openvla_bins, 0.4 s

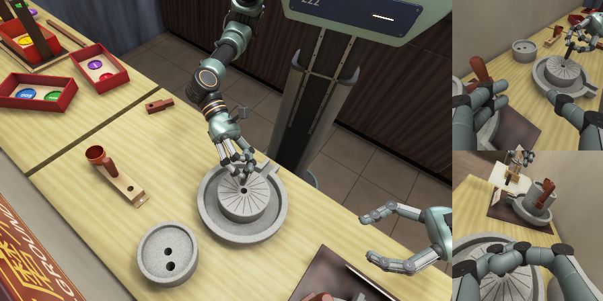R 46 48 617, 45 88 -16, -60 16 -78, 0, tips 0 -18 138, 12 -22 98, -12 6 144. L 269 161 487, -88 21 43, 9 -81 58, 50, tips 0 34 146, 12 -33 147, -12 -33 147. Base. Camera 1491, 4 -58 -81

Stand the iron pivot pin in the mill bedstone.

128 132 133 127 130 127 0 128 128 128 128 128 128 128 128 128 128 128 128 128 128 128 101 128 128 128 128 128 128 128 128 128 128 128 128
